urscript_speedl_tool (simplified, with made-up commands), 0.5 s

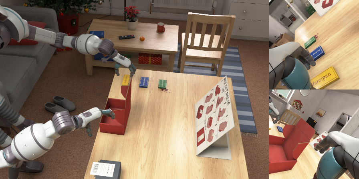R -155 1169 1103, 34 91 25, 72 -43 55, 119, tips 21 -14 152, 30 128 154, 6 130 154. L -46 1320 1731, 4 99 13, -100 3 9, 72, tips 21 -11 153, 30 -104 154, 6 -104 155. Base. Camera 2161, 1 64 76, 100 -2 0

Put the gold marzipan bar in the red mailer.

right: speedl(in_tool([0.000, 0.000, 0.000, 0.00, 0.00, 0.00]), a=5)
right: rq_move(0)
right: set_thumb([0.000, 0.000, 0.000])
right: set_index([0.000, 0.000, 0.000])
right: set_middle([0.000, 0.000, 0.000])
left: speedl(in_tool([0.010, -0.011, 0.087, 0.01, 0.00, 0.03]), a=5)
left: rq_move(100)
left: set_thumb([0.000, 0.000, 0.000])
left: set_index([0.000, 0.000, 0.000])
left: set_middle([0.000, 0.000, 0.000])
set_base([0.000, 0.000, 0.000])
